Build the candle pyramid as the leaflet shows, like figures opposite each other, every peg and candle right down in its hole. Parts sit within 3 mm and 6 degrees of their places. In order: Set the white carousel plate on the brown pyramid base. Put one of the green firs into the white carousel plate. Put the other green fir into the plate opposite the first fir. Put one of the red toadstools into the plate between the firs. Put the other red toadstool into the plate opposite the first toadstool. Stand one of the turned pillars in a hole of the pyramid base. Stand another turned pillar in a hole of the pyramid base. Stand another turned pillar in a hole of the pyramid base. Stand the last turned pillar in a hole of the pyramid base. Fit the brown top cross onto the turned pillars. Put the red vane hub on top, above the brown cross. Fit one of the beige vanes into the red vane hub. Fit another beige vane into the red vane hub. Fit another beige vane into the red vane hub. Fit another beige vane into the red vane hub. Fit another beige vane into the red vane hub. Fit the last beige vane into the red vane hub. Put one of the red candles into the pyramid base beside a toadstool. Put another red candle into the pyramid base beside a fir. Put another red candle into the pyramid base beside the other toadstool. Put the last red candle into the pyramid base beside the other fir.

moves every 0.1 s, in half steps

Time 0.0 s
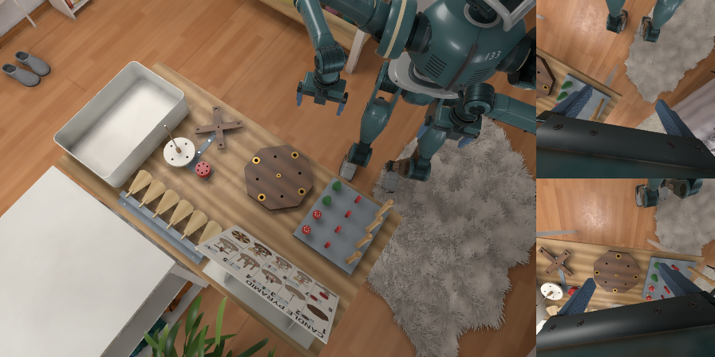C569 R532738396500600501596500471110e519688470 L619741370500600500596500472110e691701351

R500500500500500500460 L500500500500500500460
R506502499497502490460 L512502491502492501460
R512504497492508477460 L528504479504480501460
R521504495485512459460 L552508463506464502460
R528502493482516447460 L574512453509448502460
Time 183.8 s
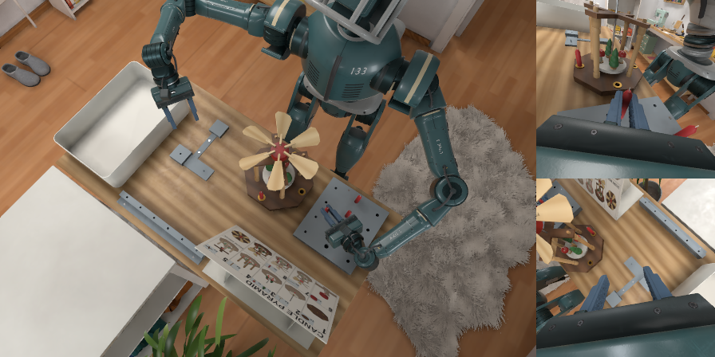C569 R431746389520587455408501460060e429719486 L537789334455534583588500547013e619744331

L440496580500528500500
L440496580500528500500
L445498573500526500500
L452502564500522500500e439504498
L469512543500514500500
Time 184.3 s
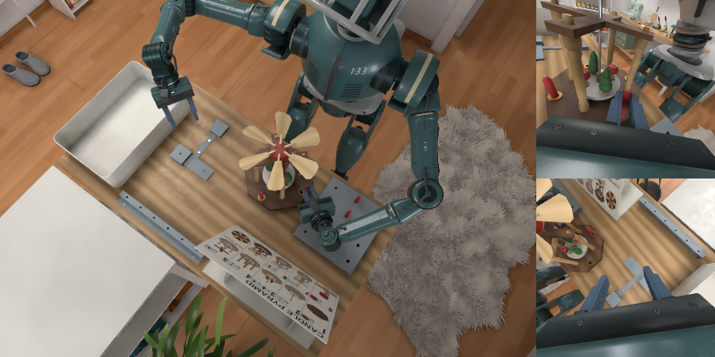C569 R431746389520587455408501460060e429719486 L523789353476534591597500526013e603746330

L483520523500508500500
L494518508
hold
hold
hold
L500506500
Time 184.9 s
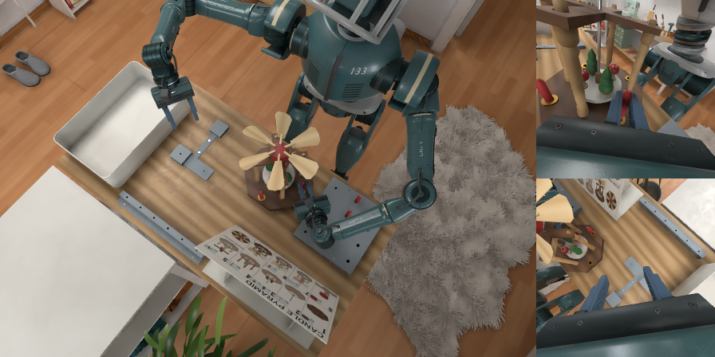C569 R431746389520587455408501460060e429719486 L522792355477534591597500524013e599748330

L499510499
L500512500
L500512500
L500514500
L500514500
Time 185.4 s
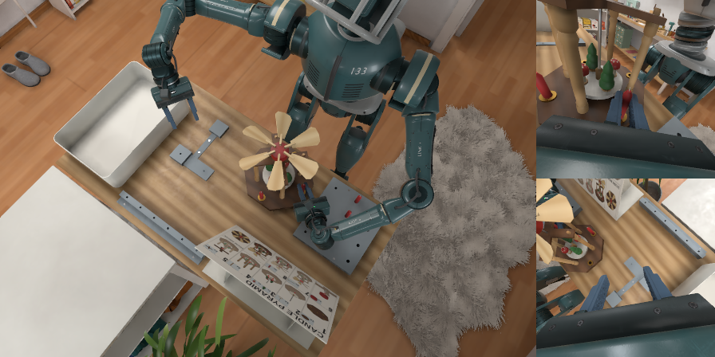C569 R431746389520587455408501460060e429719486 L522795355477534591597500524013e599749331

L500516500
L500518500
L500520500
L500518500
L500512500
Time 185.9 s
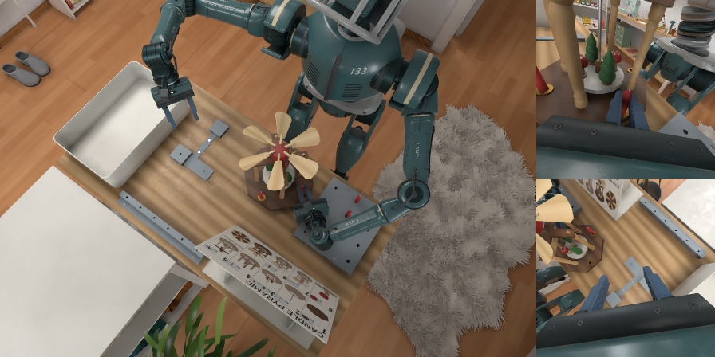C569 R431746389520587455408501460060e429719486 L522800355477534591597500524013e597751332

hold
hold
L500502500500500500511
hold
hold
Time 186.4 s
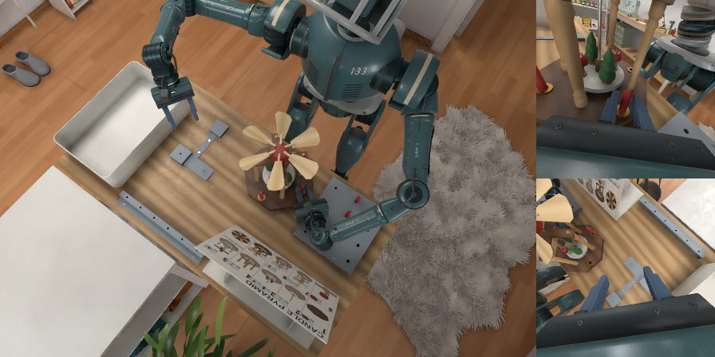C569 R431746389520587455408501460060e429719486 L522800355477534591597500524024e597752332

hold
L502496490
L506490473
L513476457500496500506
L523460450500486500500
L534442454500474500500
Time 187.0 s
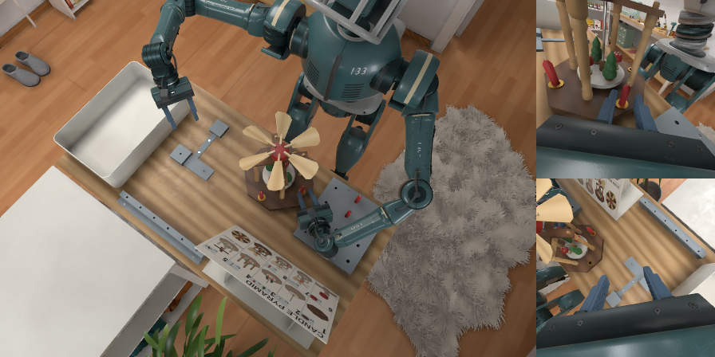C569 R431746389520587455408501460060e429719486 L523797349475534591597500526029e600749331

L545428466500462500500e618452494
L557430471500452500500
L573450470500448500500
L586474467500450500500
L591492464500452500500
